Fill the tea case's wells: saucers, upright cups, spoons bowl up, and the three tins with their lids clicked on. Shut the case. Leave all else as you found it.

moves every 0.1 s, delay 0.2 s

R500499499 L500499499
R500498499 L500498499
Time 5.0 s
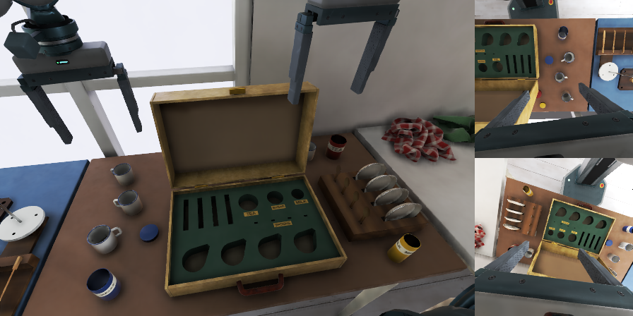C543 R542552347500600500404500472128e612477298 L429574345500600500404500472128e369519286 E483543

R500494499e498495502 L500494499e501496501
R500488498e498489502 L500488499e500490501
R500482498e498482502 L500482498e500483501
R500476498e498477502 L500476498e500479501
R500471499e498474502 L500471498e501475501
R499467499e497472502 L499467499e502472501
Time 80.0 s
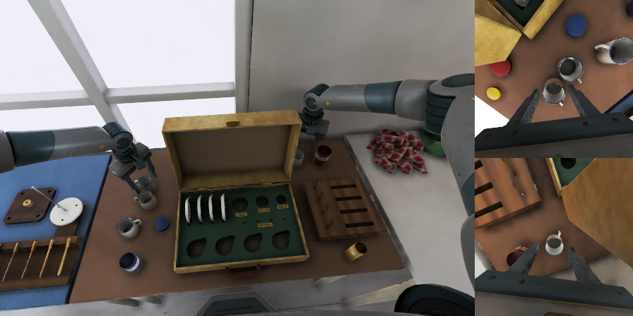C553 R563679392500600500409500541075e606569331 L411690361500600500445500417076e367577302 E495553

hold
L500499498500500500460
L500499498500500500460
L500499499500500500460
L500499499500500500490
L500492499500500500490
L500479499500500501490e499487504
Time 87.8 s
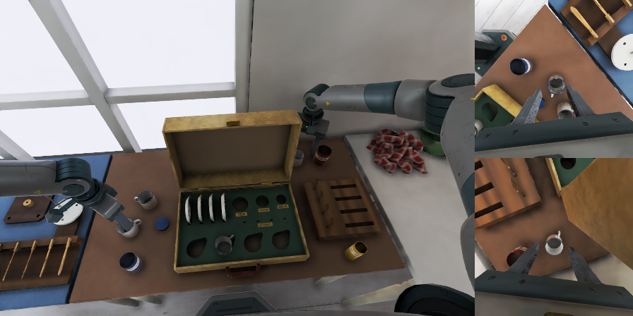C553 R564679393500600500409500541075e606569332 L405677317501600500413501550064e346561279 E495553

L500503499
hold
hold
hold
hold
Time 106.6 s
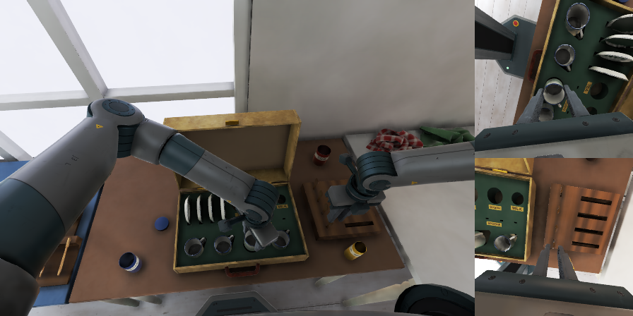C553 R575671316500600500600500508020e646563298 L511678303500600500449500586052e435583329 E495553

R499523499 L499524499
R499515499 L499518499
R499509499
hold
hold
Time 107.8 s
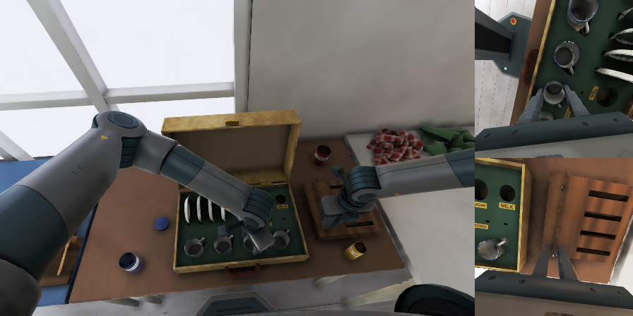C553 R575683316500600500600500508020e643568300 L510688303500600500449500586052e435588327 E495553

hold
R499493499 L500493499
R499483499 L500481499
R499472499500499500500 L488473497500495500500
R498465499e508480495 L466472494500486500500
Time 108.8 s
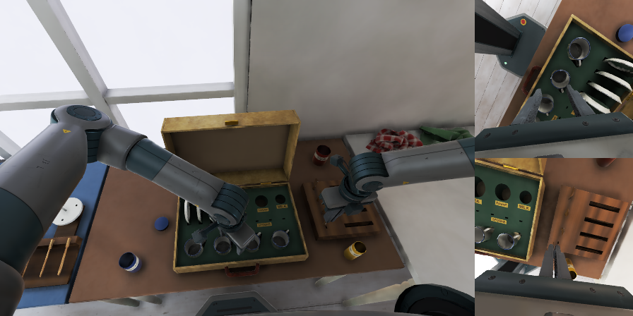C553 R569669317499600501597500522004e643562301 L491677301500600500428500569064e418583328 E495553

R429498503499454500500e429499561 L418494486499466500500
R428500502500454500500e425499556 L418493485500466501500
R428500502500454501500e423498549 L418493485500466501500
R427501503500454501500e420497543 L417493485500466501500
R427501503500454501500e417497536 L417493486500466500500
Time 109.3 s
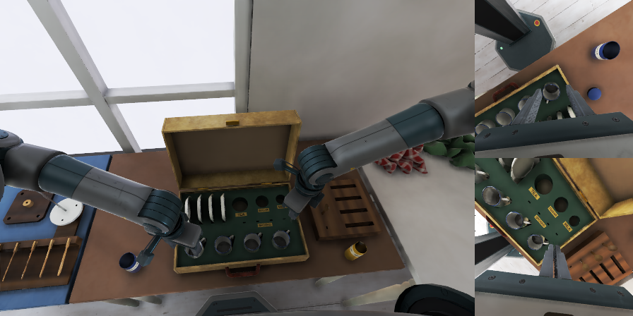C553 R537667319500600500558500581004e612561330 L454674295501600500402501521064e374581306 E495553

R430502503500456501500e422496529 L420495487500467500500
R436504503500460501500e428498521 L426497487500469500500
R451507502500469501500e443501513 L441501489500475501500
R469511501501479501500 L461506493500483501500
R485512500 L480509496500491501500
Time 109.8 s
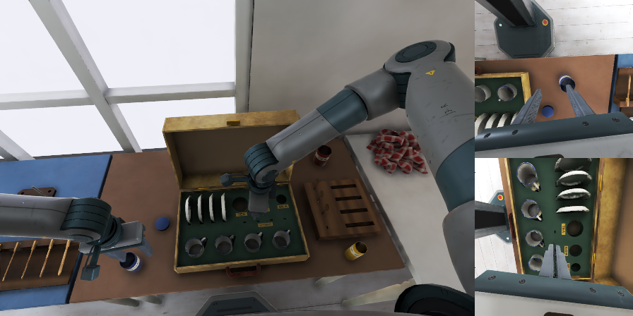C553 R510669321501600499501501600004e581560343 L422673290501600500403501474064e346572274 E495553

R496510500 L493509499
R500507500500499500500 L499506499
hold
hold
L500500499
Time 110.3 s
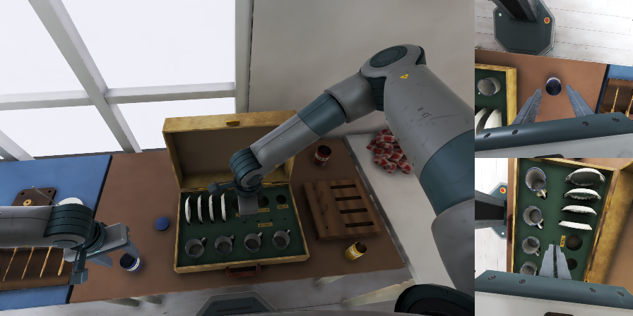C553 R505673321500600500491500600004e575563343 L416676289500600500406500466064e343572269 E495553

hold
hold
hold
hold
R502499499 L502499499
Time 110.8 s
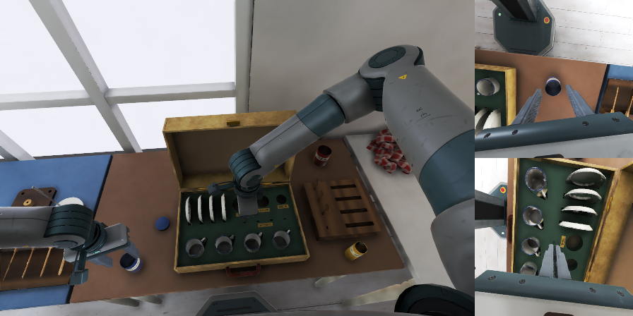C553 R506673321500600500491500600004e575563343 L416677289500600500406500466064e343572269 E495553

R503499499 L503499499
L504499499
L503499500
hold
hold
hold
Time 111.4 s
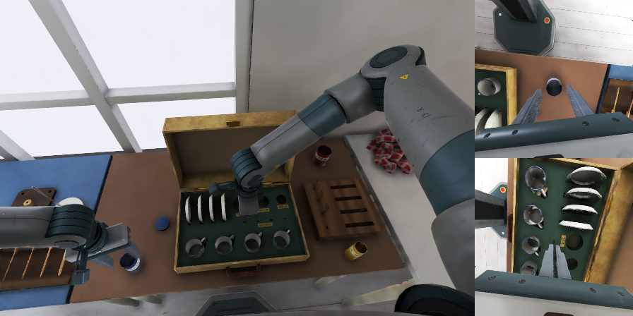C553 R506673321500600500491500600004e576563343 L417677289500600500406500466064e343572269 E495553

R501502499
R501504500
R501506500
R501506500
R501506499
R501505499
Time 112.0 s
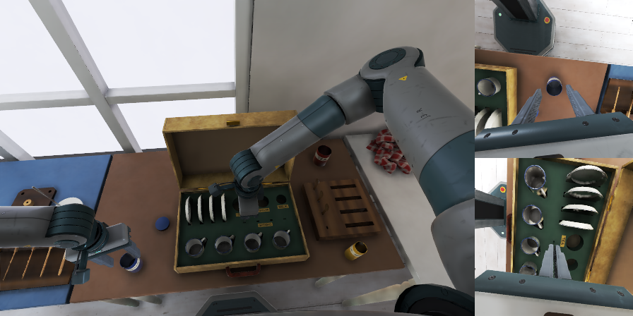C553 R506675322500600500491500600004e576564343 L417677290500600500406500467064e343572269 E495553

hold
hold
hold
R501507499
R501514499
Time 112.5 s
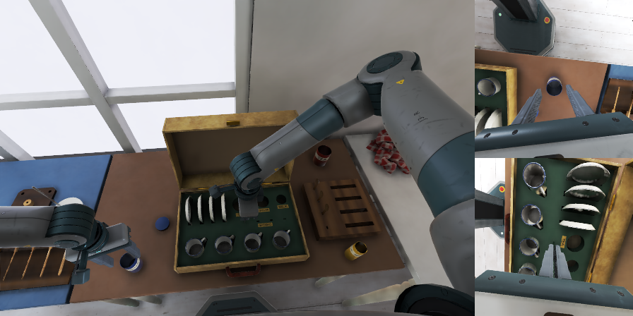C553 R506676322500600500491500600004e575565343 L417677290500600500406500467064e343572269 E495553

R501520499
R501519499
R501513500e498508499
R501506499e498503500
R501501499501500501500e499500500
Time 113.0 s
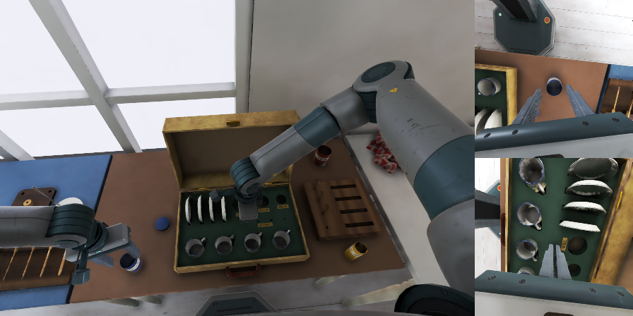C553 R506683321500600500491500600004e575570342 L417677290500600500406500467064e343572269 E495553

hold
R501500499
L501499499
R501500499500500500512
hold
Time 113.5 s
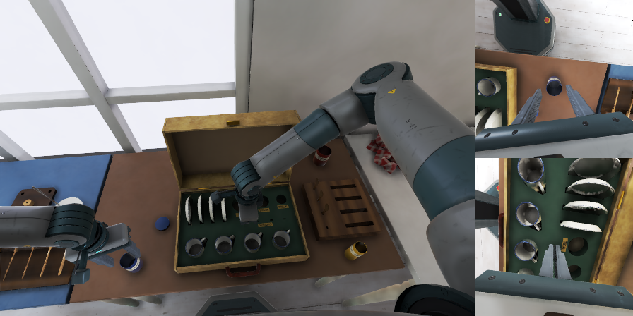C553 R506684322500600501491499600004e575570342 L417677290500600500406500467064e343572269 E495553

hold
hold
R501492499
R501481499
R501469500
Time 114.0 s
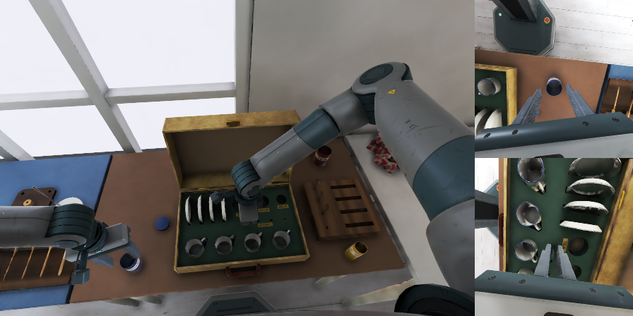C553 R506683321500600500491500600016e575570342 L417677290500600500406500467064e343572269 E495553

R501460499
R511460501500506500500e516469502
R529467502499518500500
R549477504499531500500
R562485506499540500500
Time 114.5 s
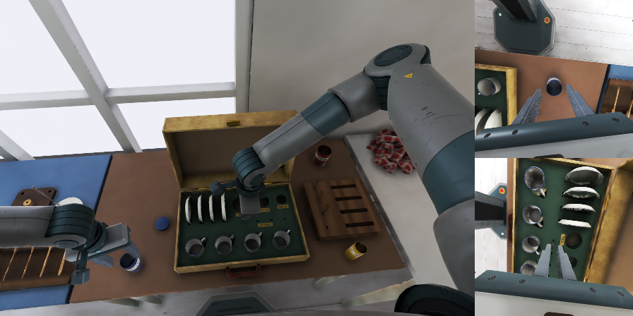C553 R510669322500600501499499600016e581559343 L417676290500600500406500466064e343572269 E495553

R569491507500544500500e578498472
R572494507500545500500e577497466
R572495507500546500500e575495461
R572496507500546500500e571496456
R572496507500546499500e568496452
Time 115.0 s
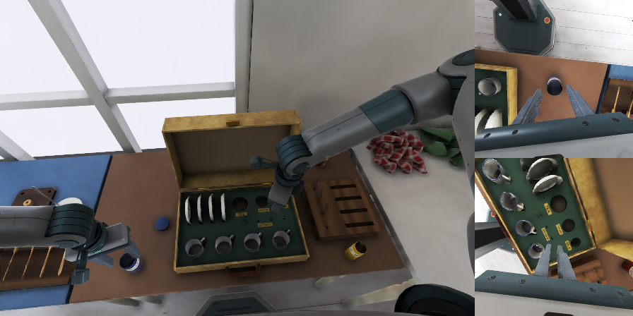C553 R534665325499600500552500586016e606558334 L417676290500600500406500467064e343572269 E495553

R572496507500546499500e564496448
R569497506500545499500e556497448
R564499506500541500500e548497450
R550502505500533500500
R533507503500521500500
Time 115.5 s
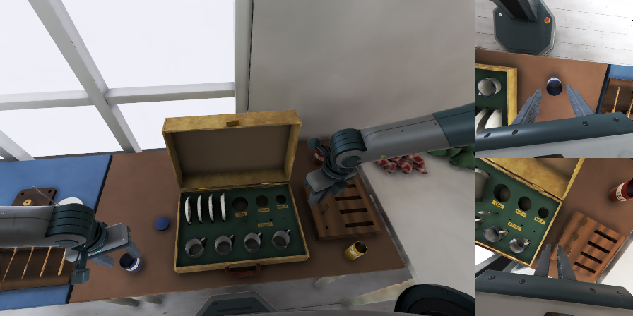C553 R564663328499600500594500534016e635557313 L416676290500600500406500467064e343572269 E495553

R517510501500511499500
R506510500
R502507500
hold
hold
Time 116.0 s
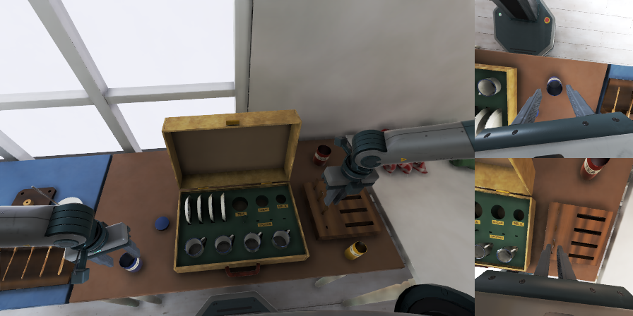C553 R575667329500600500600500509016e644557302 L416676290500600500406500467064e343572269 E495553

hold
hold
hold
R499499499
R498499499
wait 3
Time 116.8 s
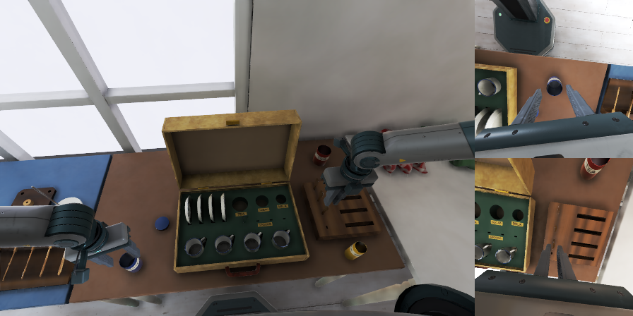C553 R575667329500600500600500510016e644558303 L416676290500600500406500467064e343572269 E495553

R500510499500501500504
R500521498
R500531498
R500534498e491515509
R501530499
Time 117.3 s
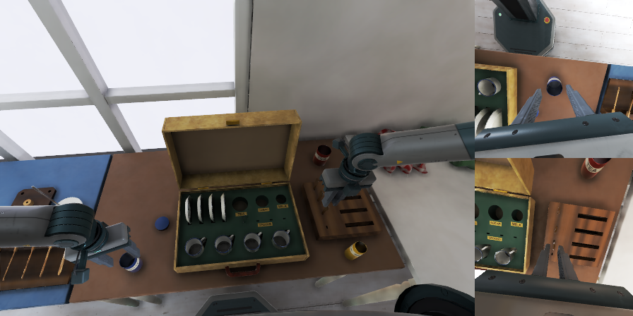C553 R574671329500600500600500509020e642561304 L417676290500600500406500467064e343572270 E495553

R500523499
R500515499
R500509499
R500505499
hold
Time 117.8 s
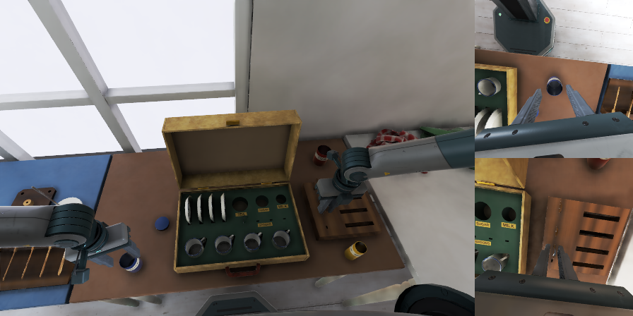C553 R575682329500600500600500509020e640565306 L416676290500600500406500467064e343572269 E495553

hold
hold
R500499499501500500480
hold
hold
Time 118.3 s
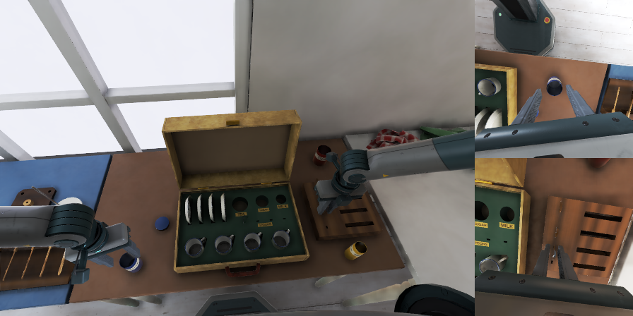C553 R575683329500600500600500509019e639566306 L417676290500600500406500467064e343572269 E495553

hold
R500497499
R499489499
R499478499
R499469499500499501500
R496464498500497501500e506481496
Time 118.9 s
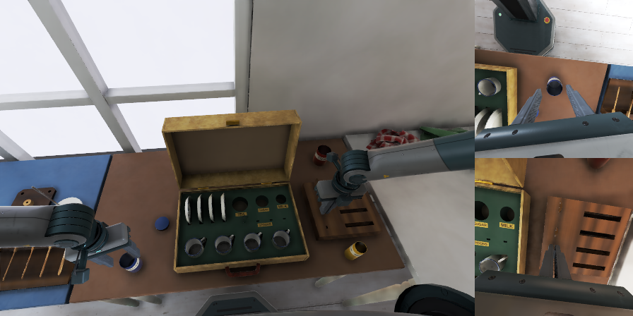C553 R575682329501600501600499509004e640565305 L416676290500600500406500467064e343572269 E495553

R482466496500486500500e494482510
R465471494499473500500
R452480493499463499500
R445488493500457499500e458495544
R443495492500455500500e451499545
